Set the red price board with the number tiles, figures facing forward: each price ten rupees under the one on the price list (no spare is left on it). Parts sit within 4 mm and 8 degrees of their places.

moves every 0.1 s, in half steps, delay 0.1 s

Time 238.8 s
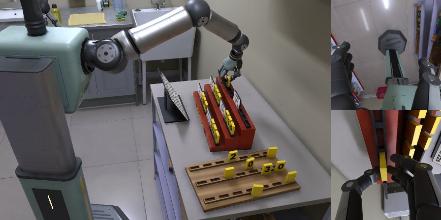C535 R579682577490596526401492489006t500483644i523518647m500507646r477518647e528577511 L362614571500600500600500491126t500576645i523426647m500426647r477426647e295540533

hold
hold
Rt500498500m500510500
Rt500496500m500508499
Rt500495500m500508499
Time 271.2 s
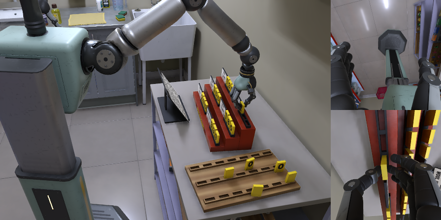C535 R585680517501600500401501490006t500485645i523518647m500508647r477518647e521559498 L362614571500600500600500491126t500576645i523426647m500426647r477426647e295540533

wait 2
Rt500492500m500509500
Rt500488500m500508499
Rt500485499m500508499
Rt500496500m500507500
Rt500503500m500503501
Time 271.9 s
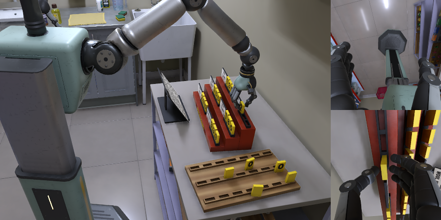C535 R585680517501600500401501490024t500474645i523518647m500516646r477518647e522559498 L362614571500600500600500491126t500576645i523426647m500426647r477426647e295540533

Rt500506500
Rt500505500
hold
Rt500502500
hold
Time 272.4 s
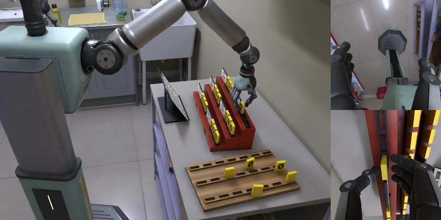C535 R585680517501600500401501490021t500480645i523518647m500518647r477518647e521559498 L362614571500600500600500491126t500576645i523426647m500426647r477426647e295540533

hold
R498478496
R502460489500498500500
R510444469500480500500
R521440443500460500500
R533452421500446500500
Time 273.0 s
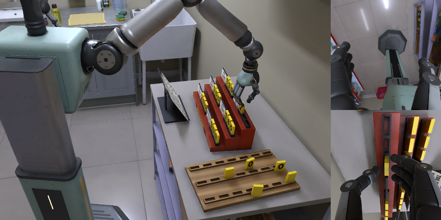C535 R588670511501600500403501475020t500480645i523518647m500518647r477518647e518554496 L362614571500600500600500491126t500576645i523426647m500426647r477426647e295540533

R538474407499438501500
R540496401499436501500
R543510401500436500500
R541524407500438500500
R536536408500436500500
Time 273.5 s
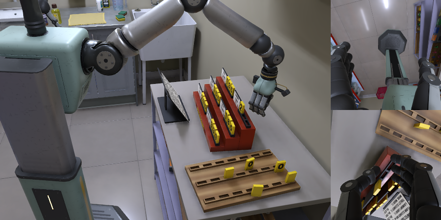C535 R599669485500600500434500425020t500480645i523518647m500518647r477518647e524561490 L362614571500600500600500491126t500576645i523426647m500426647r477426647e295540533

R534546411500436500500
R534554417500438500500
R534562417499436499500
R531560425500440497500
R523552440501450499500
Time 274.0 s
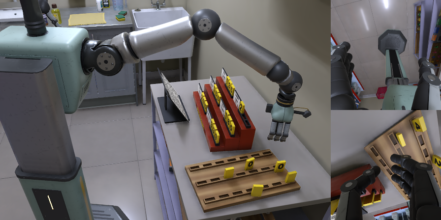C535 R609685462500600500488500401020t500480645i523518647m500518647r477518647e534583479 L362614571500600500600500491126t500576645i523426647m500426647r477426647e295540533

R517542456500462500500
R514536461499466499500
R512532467499474499500
R506532476500486500500
R504522487501494499500
